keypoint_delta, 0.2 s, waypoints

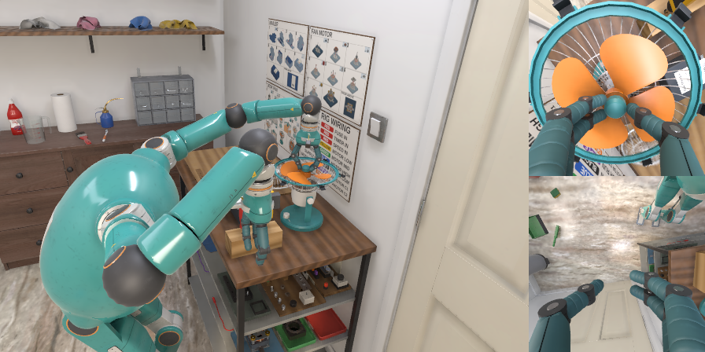R 0 490 631, 1 100 0, -28 1 96, 36, tips 0 -27 145, 12 26 147, -12 26 146. L 175 580 1265, 0 100 1, -99 0 17, 26, tips 0 21 146, 12 -22 147, -12 -21 147. Base. Camera 821, 1 44 90, 100 -3 0

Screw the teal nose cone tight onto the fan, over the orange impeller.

R500500500t500500500i500500499m500500500 L500499500494500501505500499t500503500i500496500m500496500 B500500500
